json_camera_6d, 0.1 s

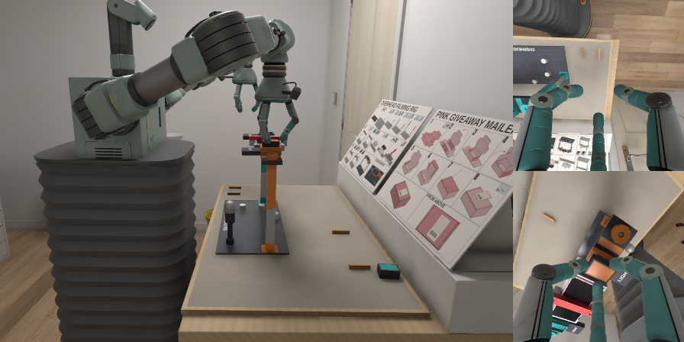R 42 -89 935, -2 97 26, -100 -1 -4, 38, tips 0 -26 145, 24 13 145, -24 13 145. L -45 -242 1387, -1 97 25, -53 -22 82, 53, tips 0 35 146, 29 -18 146, -29 -17 146. Base. Camera 455, 1 -97 -25
{"right": {"position": [0.042, -0.089, 0.935], "rotation": [0.035, 0.259, -0.965, -0.999, -0.006, -0.038], "gripper": 0.038, "thumb": [0.000, -0.026, 0.145], "index": [0.024, 0.013, 0.145], "middle": [-0.024, 0.013, 0.145]}, "left": {"position": [-0.045, -0.242, 1.387], "rotation": [-0.847, 0.125, -0.517, -0.531, -0.219, 0.818], "gripper": 0.053, "thumb": [0.000, 0.035, 0.146], "index": [0.029, -0.018, 0.146], "middle": [-0.029, -0.017, 0.146]}, "base": [0.000, 0.000, 0.000]}

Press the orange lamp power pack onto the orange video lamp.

{"right": {"position": [0.041, -0.127, 0.925], "rotation": [0.035, 0.259, -0.965, -0.999, -0.007, -0.038], "gripper": 0.038, "thumb": [0.000, -0.026, 0.145], "index": [0.024, 0.013, 0.145], "middle": [-0.025, 0.014, 0.145]}, "left": {"position": [-0.045, -0.242, 1.387], "rotation": [-0.847, 0.126, -0.516, -0.531, -0.219, 0.818], "gripper": 0.053, "thumb": [0.000, 0.034, 0.146], "index": [0.029, -0.018, 0.147], "middle": [-0.029, -0.017, 0.146]}, "base": [0.000, 0.000, 0.000]}
